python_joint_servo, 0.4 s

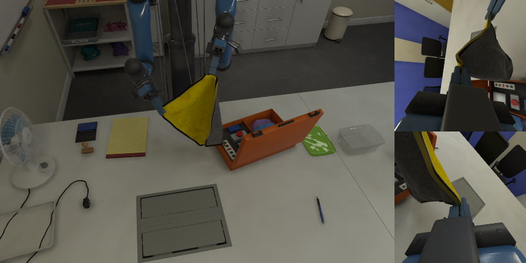R joints 8 8 122 32 -84 -68, 587 -167 388, 70 44 -57, 71 -48 51, 7. L joints -15 22 138 11 -104 -79, 547 48 530, 74 -39 -55, -60 1 -80, 6. Torso joints 776. Base. Camera 1443 -162 1182, -67 11 -74, 17 99 0
right.servo_j([0.139, 0.146, 2.133, 0.563, -1.457, -1.185])
right.gripper.move(0.007)
left.servo_j([-0.265, 0.384, 2.410, 0.187, -1.816, -1.375])
left.gripper.move(0.006)
torso.move(0.776)
base.move(0.000, 0.000, 0.000)

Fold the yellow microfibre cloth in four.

right.servo_j([0.133, 0.221, 2.187, 0.437, -1.603, -1.254])
right.gripper.move(0.008)
left.servo_j([-0.205, 0.369, 2.357, 0.307, -1.771, -1.379])
left.gripper.move(0.007)
